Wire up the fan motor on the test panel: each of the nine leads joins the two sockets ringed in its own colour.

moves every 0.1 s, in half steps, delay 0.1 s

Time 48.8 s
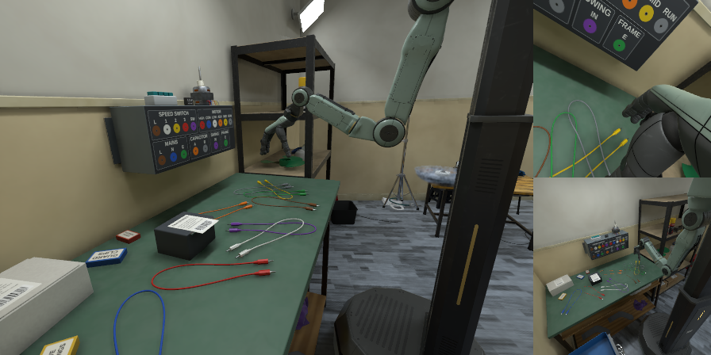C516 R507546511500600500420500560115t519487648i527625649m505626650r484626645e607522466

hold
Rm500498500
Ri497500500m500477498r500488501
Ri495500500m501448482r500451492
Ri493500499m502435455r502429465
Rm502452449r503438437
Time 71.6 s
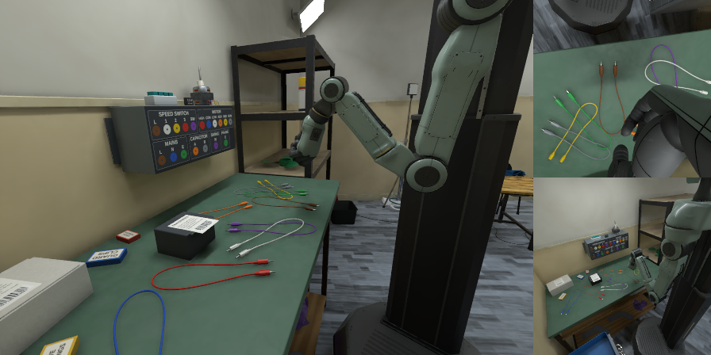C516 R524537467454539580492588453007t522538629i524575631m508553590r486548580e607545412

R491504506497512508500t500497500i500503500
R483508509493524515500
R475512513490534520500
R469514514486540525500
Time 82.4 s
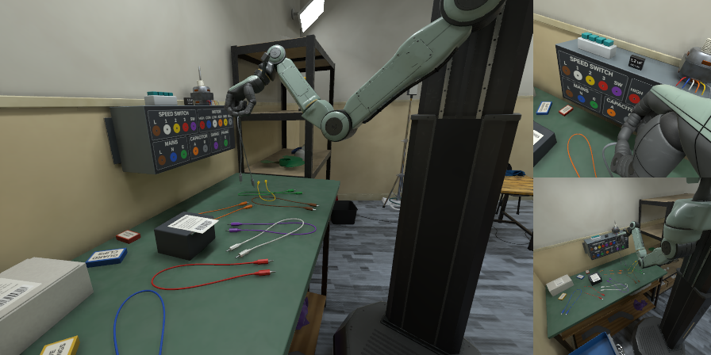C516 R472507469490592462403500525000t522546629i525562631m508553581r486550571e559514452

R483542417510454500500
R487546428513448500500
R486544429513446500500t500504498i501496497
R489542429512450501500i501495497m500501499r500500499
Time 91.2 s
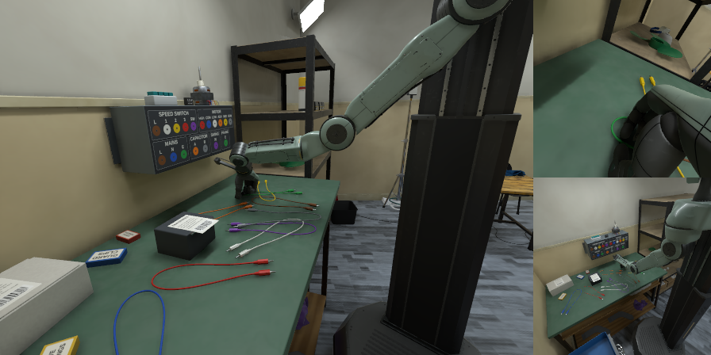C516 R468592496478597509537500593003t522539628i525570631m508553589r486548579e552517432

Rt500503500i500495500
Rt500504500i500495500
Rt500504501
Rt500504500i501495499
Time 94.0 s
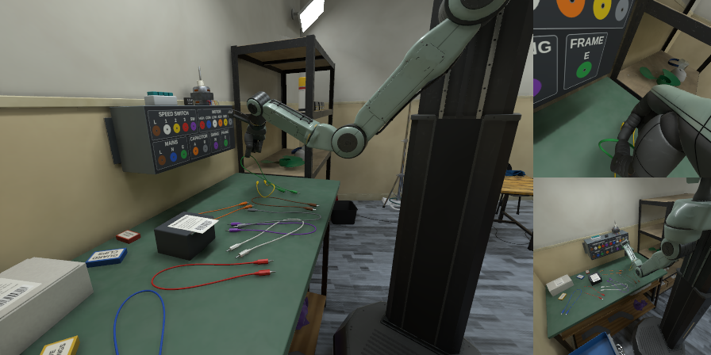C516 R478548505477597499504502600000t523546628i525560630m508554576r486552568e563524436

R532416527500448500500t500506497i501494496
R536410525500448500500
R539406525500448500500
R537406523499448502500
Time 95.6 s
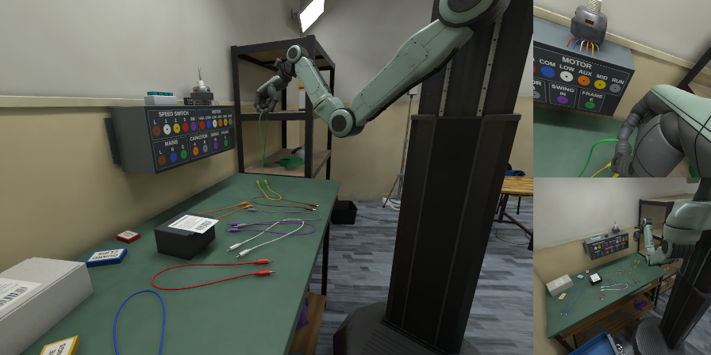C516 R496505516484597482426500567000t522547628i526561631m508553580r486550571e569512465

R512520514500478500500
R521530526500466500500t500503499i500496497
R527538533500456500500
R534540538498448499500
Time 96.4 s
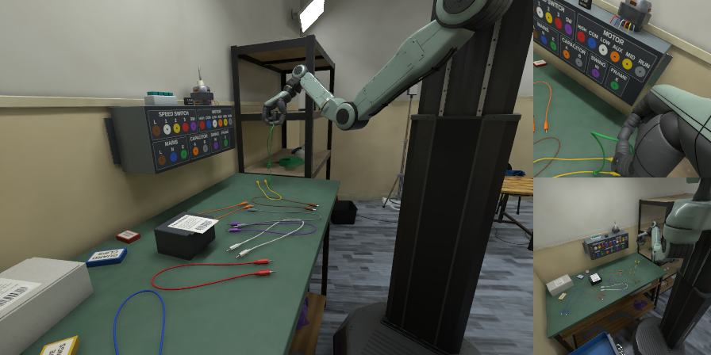C516 R507521526497597476401501515000t522547628i525561631m508553579r486551570e577507476

R570562448r500501498
R578556434i501494496
R578556431i500493495m500500499
R574564436
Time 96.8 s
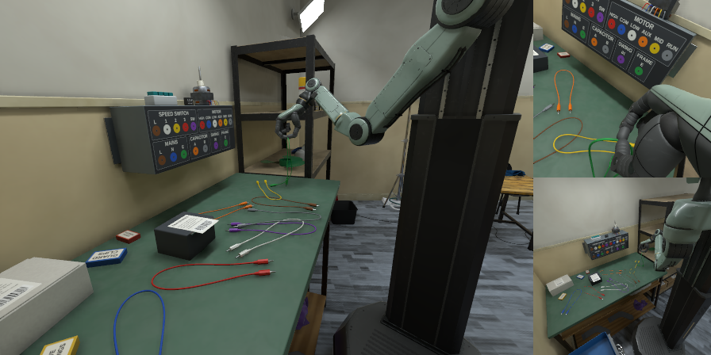C516 R523534516497597476400499509000t522547628i526561631m508554576r486552568e587521467

R570572438
R566576440
R563578440
R561584443
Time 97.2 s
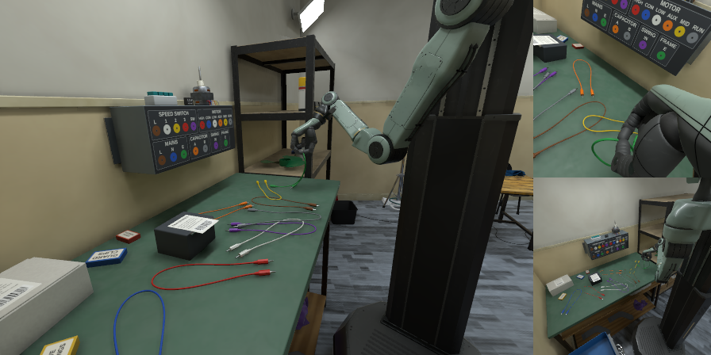C516 R538550502497597476400499509000t522547628i525561631m508554576r486552567e599534450

R556588447t501504498i501495496
R549594452t501502499i501496497m500500501
R546598457t500502499i501497498m500499502r500499502
R543594460m500499503r500499503
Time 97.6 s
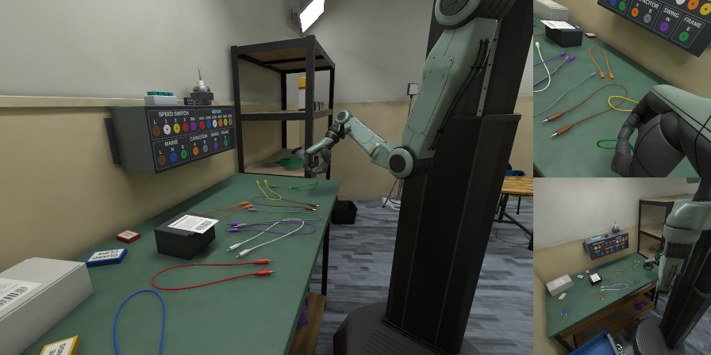C516 R550571491497597476400499509000t522547628i525561631m508554576r486552567e609542432

R539586462m500499503
R530572470i500496498
R518556483
R508534493m500500501r500499501
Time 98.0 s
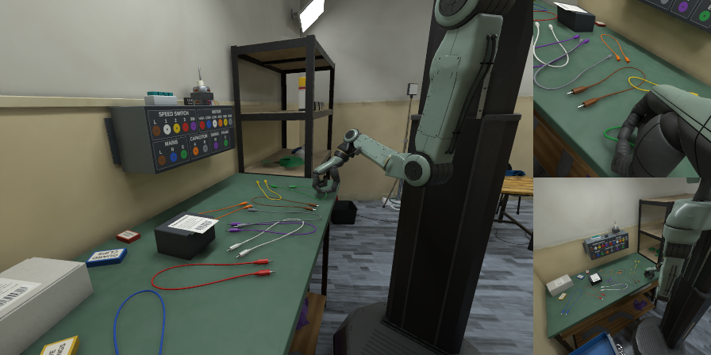C516 R557588484497597476400499509000t522547628i525561631m508553579r486551570e614545419

R501512498
R500502500
hold
hold
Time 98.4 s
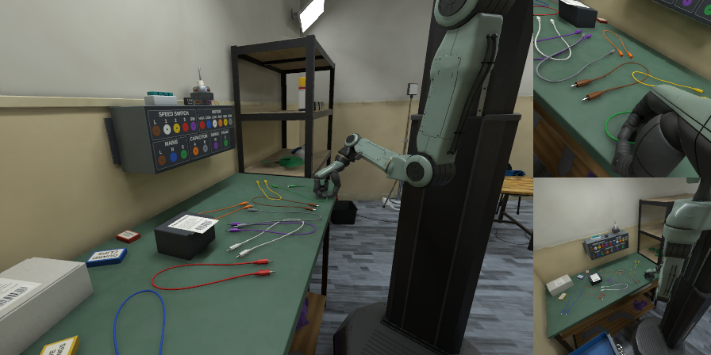C516 R558591483498597476400500509000t522547628i525561631m508553580r486550571e615545417

Rm500500501
Ri501497498r500500501
Rt500497500i500504499m500500503r500499503
R500498500t500491501i498513500m500500506r500499506
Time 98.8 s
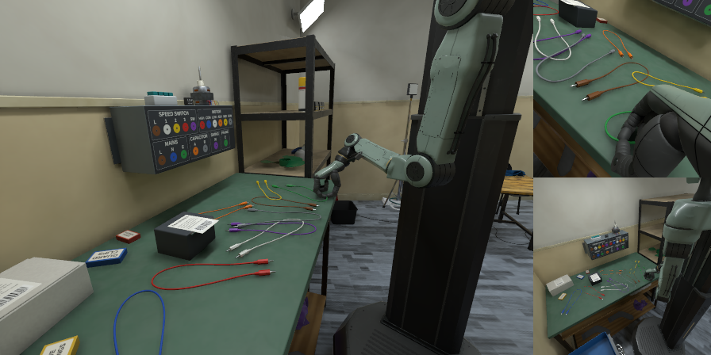C516 R558591483498597476400500509000t522547628i525561631m508553581r486550572e615545417

Rt500488501i497517500m499500507r500499507
Rt500489501i498514500m499500506
Rt500494500m500500503r500500503
Ri500502500m500500502
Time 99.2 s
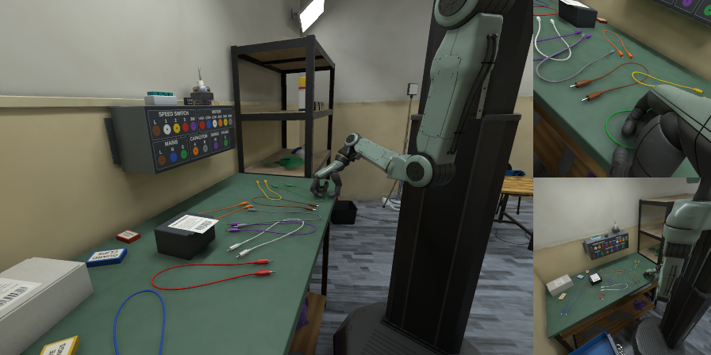C516 R558591483498597476400500509012t522534629i523578631m508552588r486549579e615545418

hold
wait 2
R500490500t500502500i500497500
R500462500t500501500i500499500
R496442502498506499500t500503499i500497499m500500498r500500499
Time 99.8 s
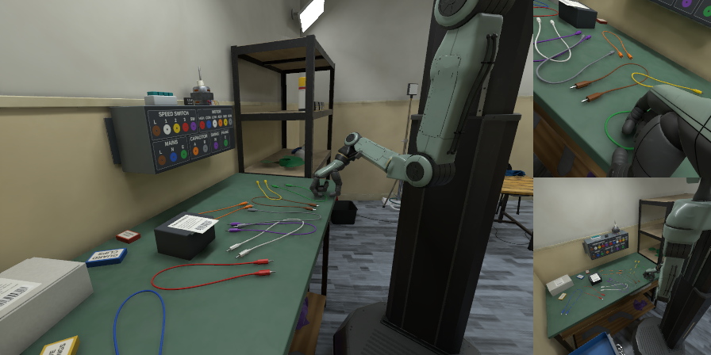C516 R558589483498597476400500509012t522534629i523578631m508552590r486549580e615545418

R484450508498524496500t500501500i500498500m500501500r500499500
R472470514498542493500t500499500i500499500m500500501r500499500
R467488517496550495500t500501499i500498499m500499500r500500499
R467498520498556499500t500501500i500499500m500500501r500501500
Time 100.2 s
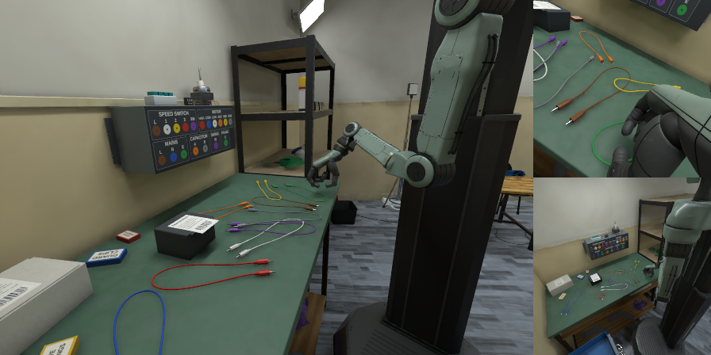C516 R554580485496597475405504531010t522535629i523576631m508553590r486548580e615545417

R469502521499558502500t500501500i500499500
R469502521500556503500t500502500i500497500m500500499r500500499
R470502520502558504500t500501500i500499500m500501500r500500501
R471500521501558506500i500499500m500500499r500499500
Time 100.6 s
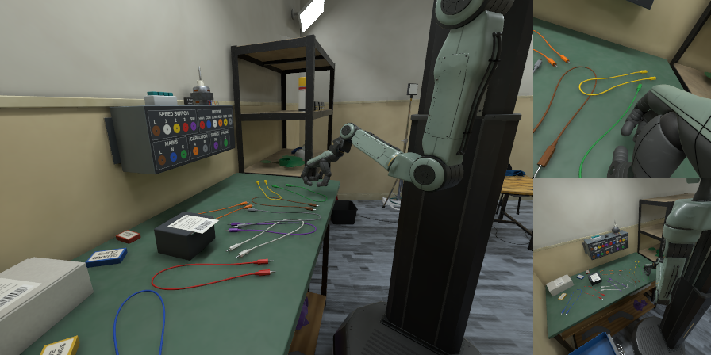C516 R546580490485596478427504568007t522537628i524574630m508552589r486549579e616545411

R473500519501556506500i500501500m500500501r500500501
R474500518502556504500
R472502517502556504500
R472502517502554504500
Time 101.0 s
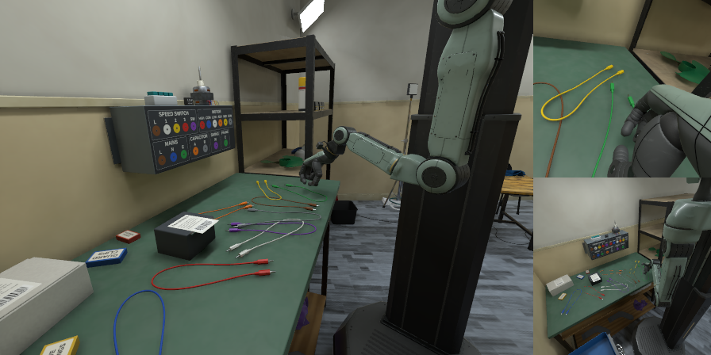C516 R539580495474596487462502592007t522537628i524575630m508552590r486548580e618545408

R472500517501552506500
R471500518498554506500
R468500519498556506500
R467498520498556506500
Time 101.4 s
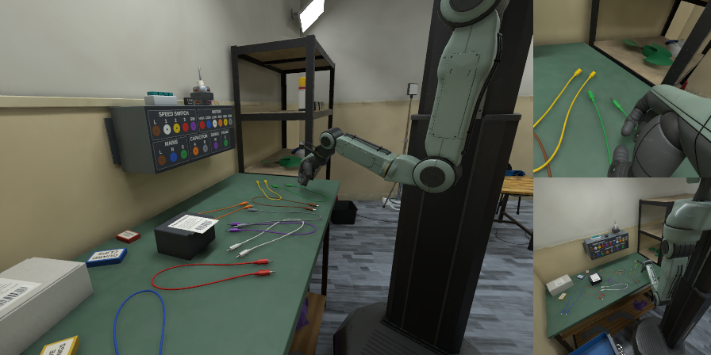C516 R533580499467594499502502600007t522537628i524575630m508552590r486548580e616545410

R468494519501556506500
R472494517502556507500
R475494513505554506500
R479500511508548506500
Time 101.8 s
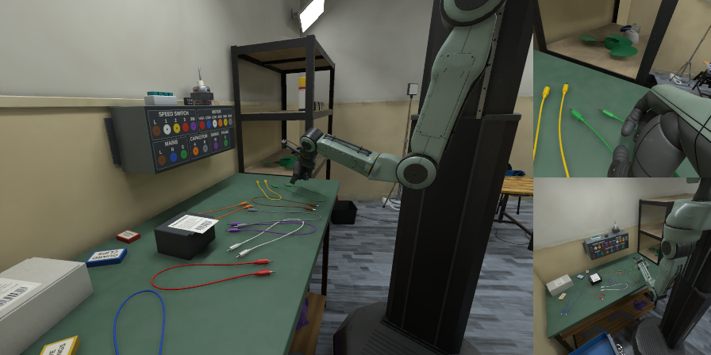C516 R526579504465593514543502590007t522537628i524575630m508552590r486548580e606544416

R484514508508536506500
R489524504506524505500
R496516502
R500504500502502501500
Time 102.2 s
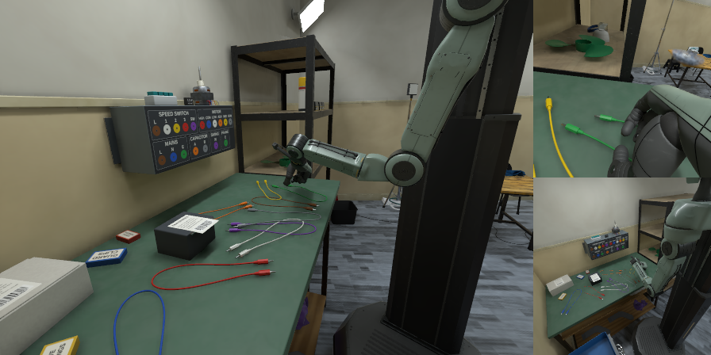C516 R523582506467590528564500577007t522537628i524575630m508552590r486548580e599543419

hold
hold
R482506517
R464510538500502500500
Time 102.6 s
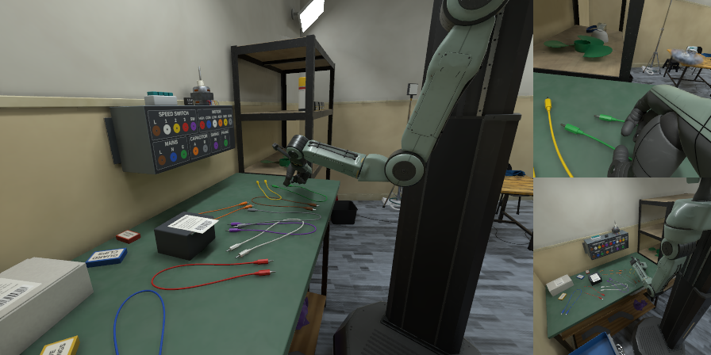C516 R523582506466590528564500577007t522537628i524575630m508552590r486548580e599543419

R450510555500504500500
R446508562500504500500
R451510558
R458516549497502500500
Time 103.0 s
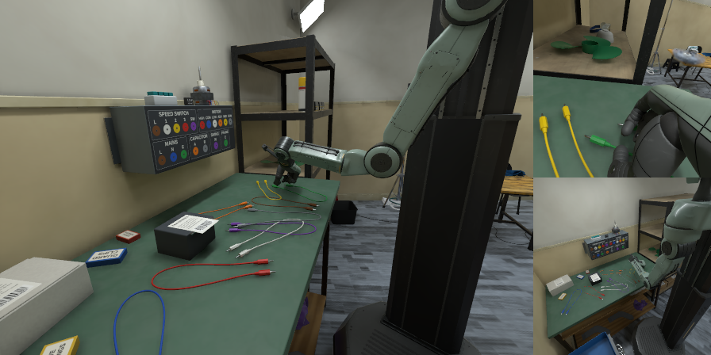C516 R512585519467590529566500575007t522537628i524575630m508552590r486548580e587538428

R475524529
R489528512
R499528502502500501500
R501518498
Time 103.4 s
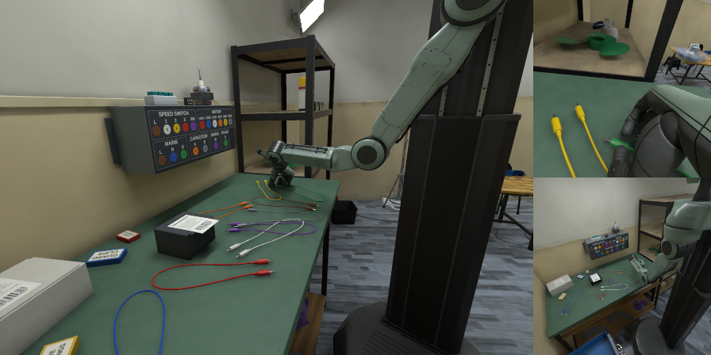C516 R507590524467590528566501575007t522537628i524575630m508552590r486548580e579534434

R501510498
hold
Rt500500501
Rt500501501i500499500
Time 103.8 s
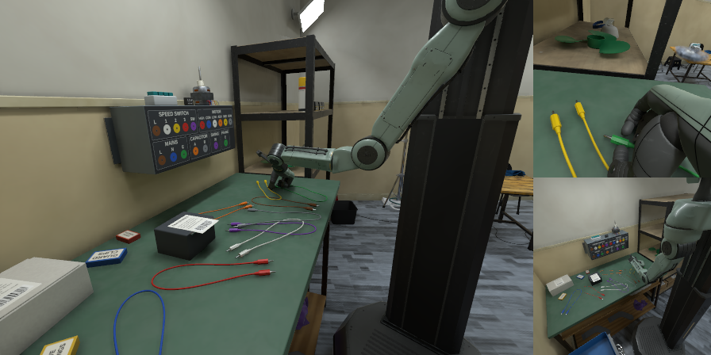C516 R507592524467590529566500575007t522537628i524575630m508552590r486548580e579534434

Rt500504500i500495500
Rt500504500
Ri501495500
Rt500502500i501495500
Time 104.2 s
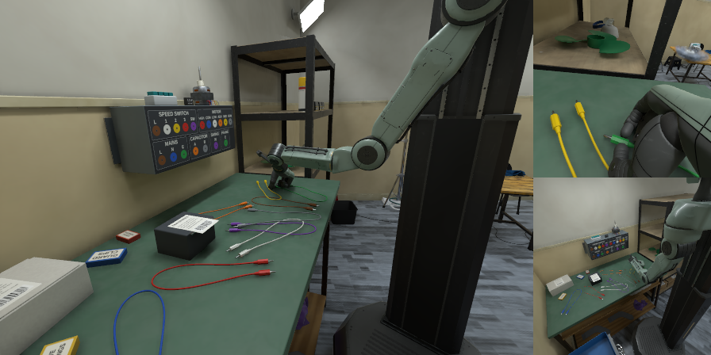C516 R507592524467590529566500575002t523540628i524571630m508552590r486548580e579534434

Rt500502500i501495500
Rt500498500i500499500
Rt500501499i500499498m500500499r500500499
Rt500503498i500497497m500499496r500500496
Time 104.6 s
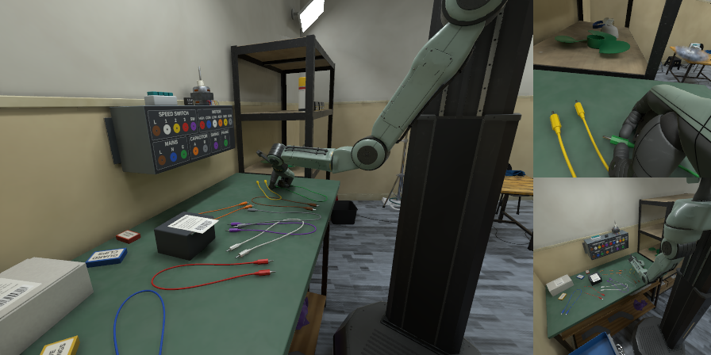C516 R507592524467590529566500575001t523540628i525568631m508552590r486548580e579534434

Rt500505498i500496497
Rm500500496r500500496
Rt500505499i501496499m500500496r500500497
Rt500503500i500497500m500500496r500500497
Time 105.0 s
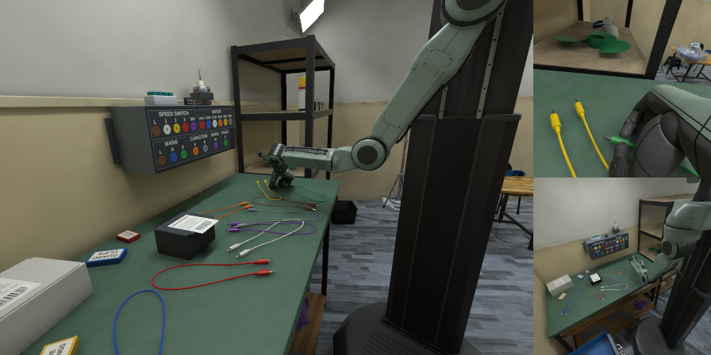C516 R507592524467590529566501575000t523542627i525568629m508552585r486549575e579534434

Rt500501500i500499500m500500496r500501497
Ri500498499m500500497r500501497
R500498500t500503499i501496498m500501497
R500480500t500505498i501495498m500501497r500501498
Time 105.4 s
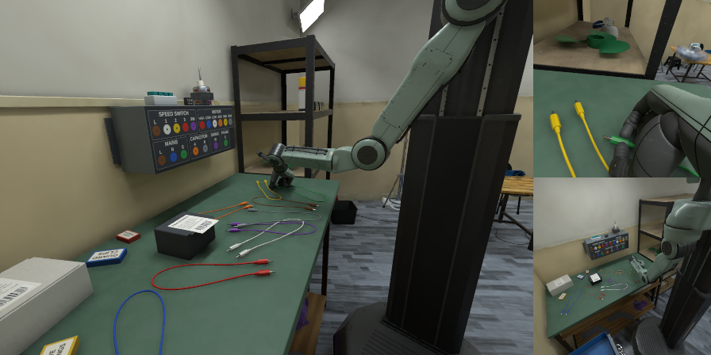C516 R507592524467590529566500575000t523541628i525568630m508552581r486550571e579534434

R499454502501500498500t500504499i500497499r500501498
R498430503t501505499i501496499m500501497r500501497
R494414501t501505498r500501498
R485406493499498502500t501506497i501494497m500501498
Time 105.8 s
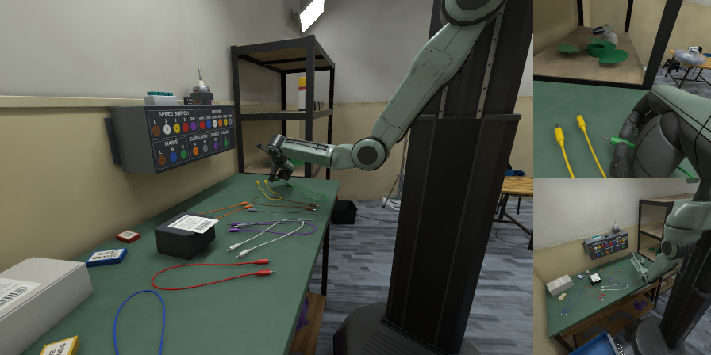C516 R507580524467590529566500575000t522542628i525567631m508553577r486551569e579534434

R472408487498494503500t501507497r500501499
R454418478495492504500t501508497i501492496
R437426470494490505500t501509496i502491495
R434428468495488506500t501508497i502492496
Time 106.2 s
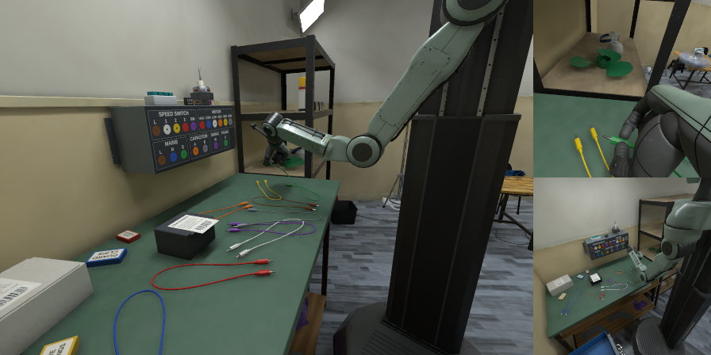C516 R499561520464590525563503578000t523543628i525567631m508554576r486552567e575532435

R440426470494488508500t501504498i501495497
R447420470492490507500t500504498
R450418470492490507500i500496498
R442426474494488508500
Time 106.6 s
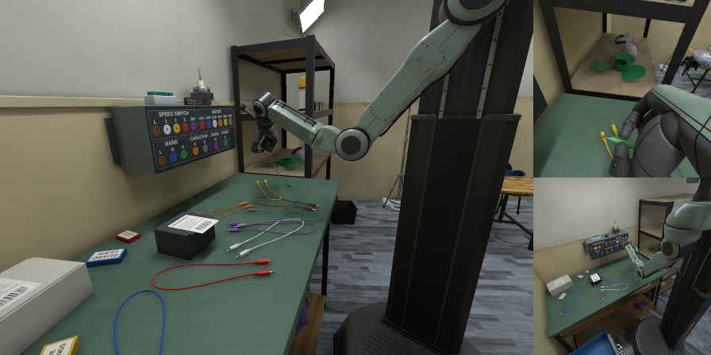C516 R486544513458589518556510582000t523542628i525567631m508554576r486552567e566526436

R433440479494488508500
R427474500495492504500t501504498
R425506519
R439516524t501505498i501495497
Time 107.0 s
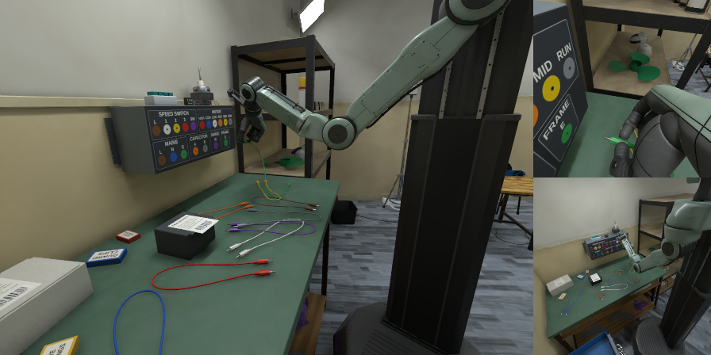C516 R470535510453588512550515585000t522542628i525567631m508554576r486552567e556518439

R455510519t501506497i501494496
R477504510500500503500t501507497i502493496
Rt501508496i502492495
Ri502493496
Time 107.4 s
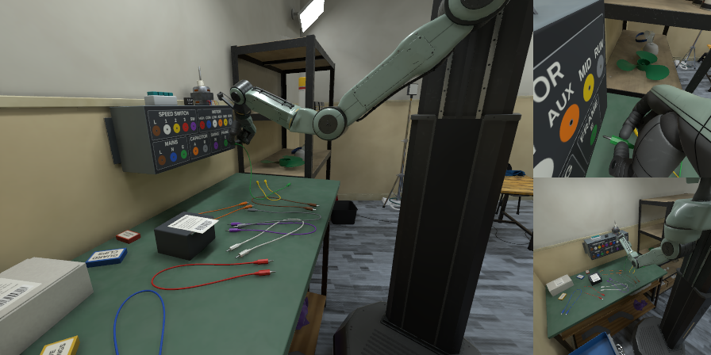C516 R462537514453587511550516585000t523542628i525567631m508554576r486552567e550511442

Rt500504498i500496498
hold
hold
R492500501
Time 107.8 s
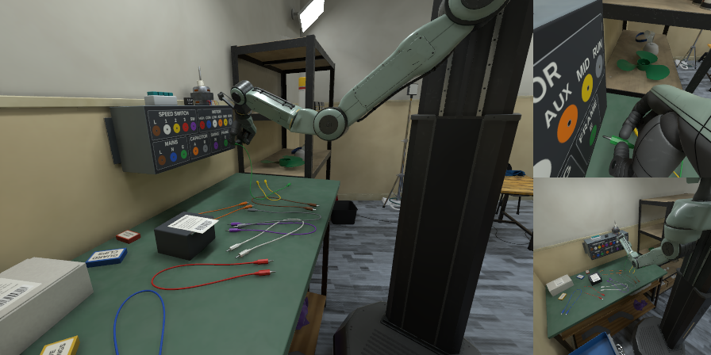C516 R462537514453587511550516585000t523542628i525567631m508554576r486552567e550511442

R482500504
R484500505
R489502504
R493500502
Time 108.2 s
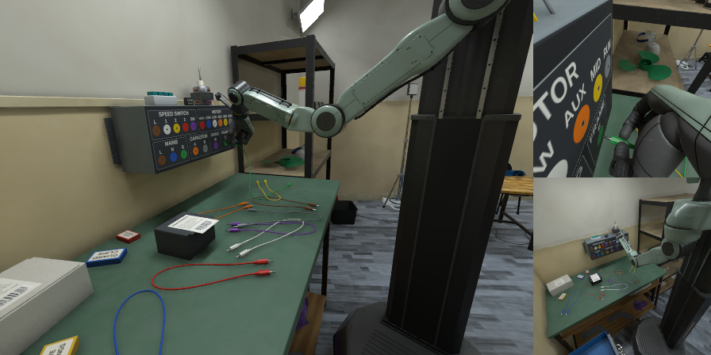C516 R459537515453587511550516585000t523542628i525567631m508554576r486552567e548509443

R497498500
R497498500
R496498502
R496496502
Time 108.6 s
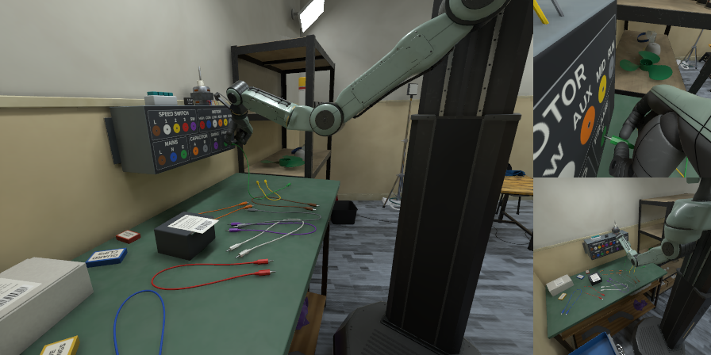C516 R458537515453587511550516585000t523542628i525567631m508554576r486552567e547508443

R498494503
Rt501505498i501495497
Rt501506497i501494496
Rt502507497i502493496
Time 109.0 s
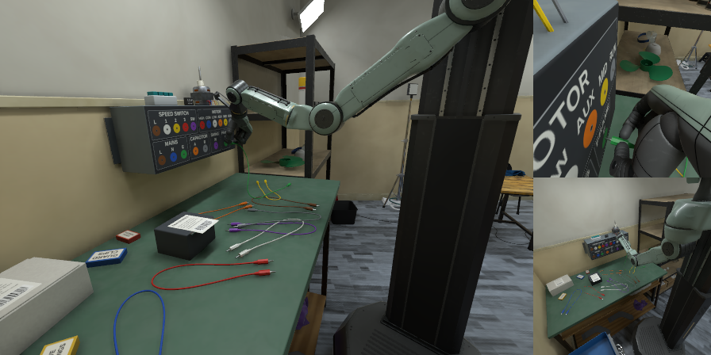C516 R458536515453587511550516585000t522542628i525567631m508554576r486552567e547507443

Rt502508496i502492495
Rt502509496i502491495
Rt501510496i501490495
hold
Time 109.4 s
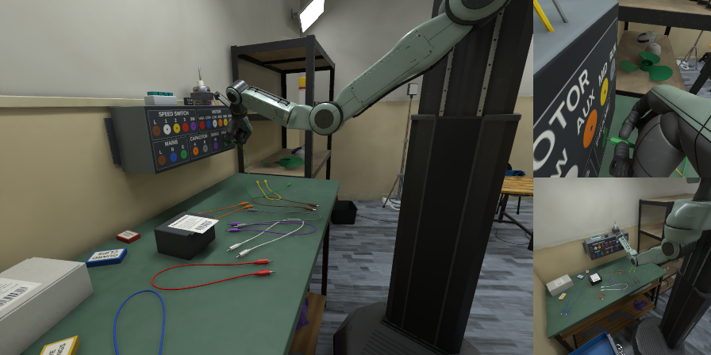C516 R458536515453587511550516585000t523542628i525567631m508554576r486552567e547507443

Rt503516492i503484491m500500501r500500501
R500500503t504521488i505479486
R499500504t504524485i505477483
hold
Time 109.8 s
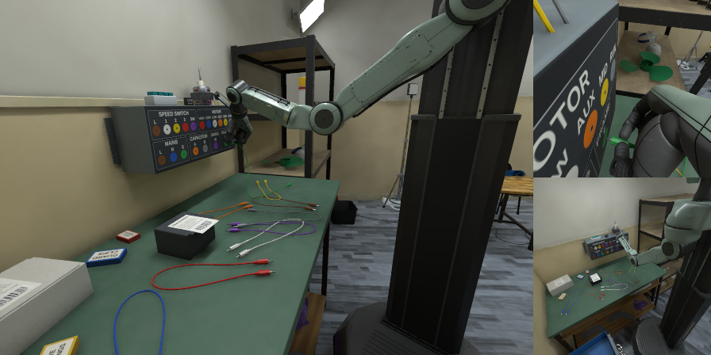C516 R458536515452587511550516585000t522543628i524567631m508554577r486552568e547507443

R496498505m500500499r500500499
R492498507i505477483
R490500507
R488500506
